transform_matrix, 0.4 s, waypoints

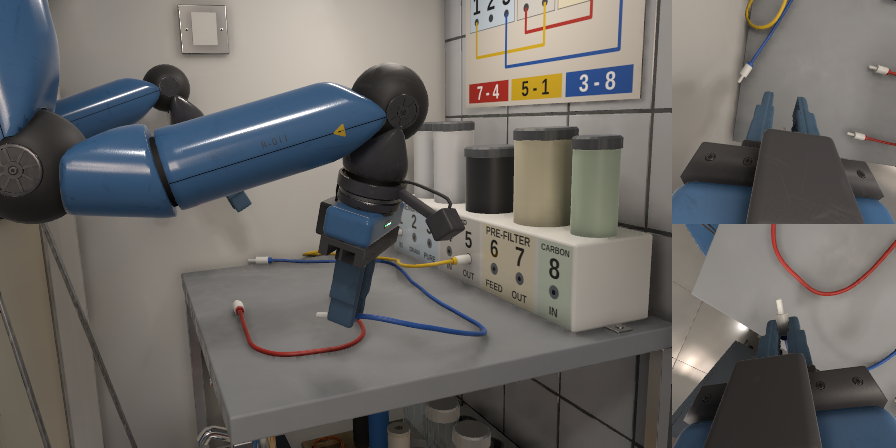R 398 -207 73, -14 23 -96, 72 70 6, 13. L 363 237 140, 48 3 -88, 2 -100 -3, 26. Camera 199 -763 277, 32 93 -18, 94 -33 -4
right matrix: -0.683 0.716 -0.144 0.398 0.681 0.696 0.229 -0.207 0.264 0.059 -0.963 0.073; gripper: 0.013
left matrix: 0.879 0.020 0.477 0.363 0.004 -0.999 0.034 0.237 0.477 -0.028 -0.878 0.140; gripper: 0.026

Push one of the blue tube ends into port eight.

right matrix: -0.178 0.982 -0.062 0.447 0.924 0.188 0.333 -0.203 0.338 0.002 -0.941 0.084; gripper: 0.000
left matrix: 0.879 0.019 0.477 0.364 0.004 -0.999 0.034 0.236 0.477 -0.028 -0.878 0.140
